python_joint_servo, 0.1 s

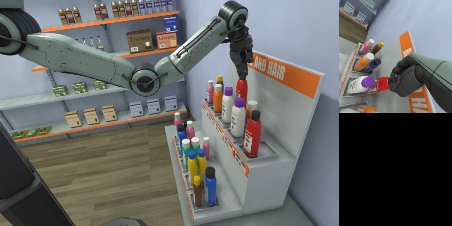R joints 43 55 69 26 -93 -59, 694 -445 481, 9 -24 -97, 94 34 1, 16, tips 20 37 148, 32 72 150, 8 72 150, -13 51 68. Torso joints 840. Base. Camera -33 -722 748, 60 62 -50, 66 -74 -12
arm.servo_j([0.749, 0.963, 1.212, 0.460, -1.623, -1.023])
arm.gripper.move(0.016)
arm.move_thumb(0.020, 0.037, 0.148)
arm.move_index(0.032, 0.072, 0.150)
arm.move_middle(0.008, 0.072, 0.150)
arm.move_ring(-0.013, 0.051, 0.068)
torso.move(0.840)
base.move(0.000, 0.000, 0.000)

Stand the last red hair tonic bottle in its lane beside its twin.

arm.servo_j([0.774, 1.046, 1.198, 0.482, -1.696, -1.005])
arm.gripper.move(0.001)
arm.move_thumb(0.024, 0.067, 0.137)
arm.move_index(0.028, 0.054, 0.143)
arm.move_middle(0.007, 0.058, 0.143)
arm.move_ring(-0.014, 0.051, 0.067)
base.move(0.000, 0.000, -0.001)
